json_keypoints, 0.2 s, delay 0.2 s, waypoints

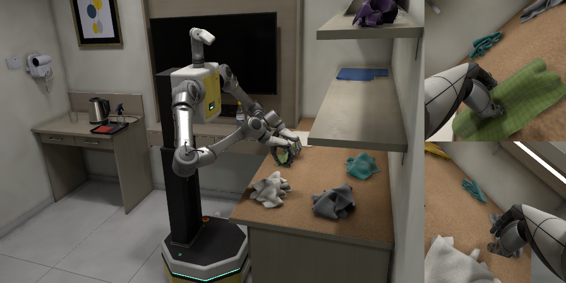R 551 -226 153, 16 6 -99, 93 33 17, 22, tips 15 32 134, 25 70 135, 7 70 136, -11 70 131. L 510 159 27, 3 -1 -100, -100 5 -3, 37, tips 14 -22 135, 25 -75 135, 7 -75 135, -11 -74 132. Base. Camera 884 -1787 887, -37 85 -36, 92 38 -7
{"right": {"points": [531.3, -232.9, 270.9, 531.0, -232.6, 149.1, 570.1, -218.6, 156.3], "thumb": [15.4, 31.5, 134.3], "index": [25.1, 70.0, 135.4], "middle": [6.7, 69.7, 135.6], "ring": [-11.2, 70.2, 131.4]}, "left": {"points": [506.3, 160.0, 146.9, 481.5, 160.5, 26.1, 538.1, 157.7, 27.8], "thumb": [13.8, -22.2, 134.7], "index": [24.9, -75.2, 135.5], "middle": [6.8, -74.9, 135.3], "ring": [-11.3, -73.9, 131.8]}, "base": [0.0, 0.0, 0.000]}

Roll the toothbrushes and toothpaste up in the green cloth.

{"right": {"points": [530.8, -231.2, 270.9, 531.2, -231.7, 149.1, 570.1, -217.6, 156.4], "thumb": [15.0, 31.8, 133.9], "index": [24.9, 70.8, 135.5], "middle": [6.7, 70.4, 135.5]}, "left": {"points": [507.3, 161.1, 164.6, 490.4, 161.1, 44.0, 532.0, 159.0, 45.4], "thumb": [15.5, -36.3, 131.8], "index": [24.2, -67.7, 133.9], "middle": [6.7, -70.9, 134.1], "ring": [-11.3, -71.2, 130.7]}, "base": [0.0, -0.1, 0.001]}
